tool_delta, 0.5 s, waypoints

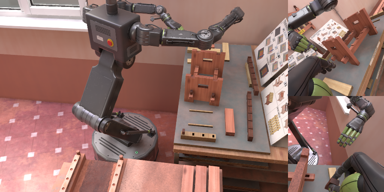R 378 963 1621, -18 96 -22, -80 -1 60, 1, tips 15 36 125, 16 59 126, 6 45 64, -10 42 58, -21 41 53. L 170 1022 1759, 21 94 -26, -61 34 71, 96, tips 15 13 123, 21 -106 124, 4 -107 126, -12 -107 121, -28 -105 102. Base. Camera 1972, -3 65 76, 100 4 0

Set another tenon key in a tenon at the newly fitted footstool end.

R507450555510500465499t501510497i501491497m500500500r500499501l500500500 L500500499t500500500i500500500r500501500l500500500 B500500500
